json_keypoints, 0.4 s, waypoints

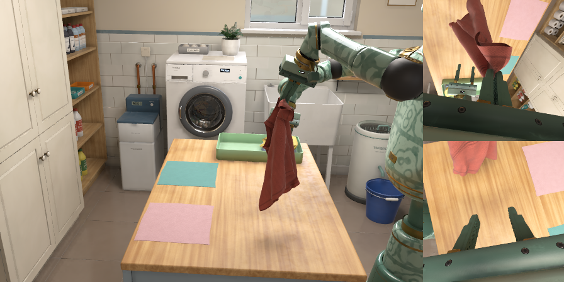R 503 -143 254, 18 50 -85, 98 -6 18, 50. L 519 58 478, 33 -30 -89, 94 3 34, 3. Base. Camera 668 1228 778, 6 -93 -36, -100 -7 1
{"right": {"points": [480.9, -202.6, 355.2, 468.7, -140.7, 247.4, 537.1, -144.9, 259.7]}, "left": {"points": [479.3, 94.5, 584.8, 530.0, 58.6, 481.5, 508.5, 57.9, 473.7]}, "base": [0.0, 0.0, 0.000]}

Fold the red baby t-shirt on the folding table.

{"right": {"points": [489.8, -211.7, 345.3, 473.0, -132.5, 250.1, 541.8, -136.9, 259.8]}, "left": {"points": [478.8, 93.3, 585.2, 529.5, 58.6, 481.5, 509.0, 58.0, 474.0]}, "base": [0.0, 0.4, 0.000]}
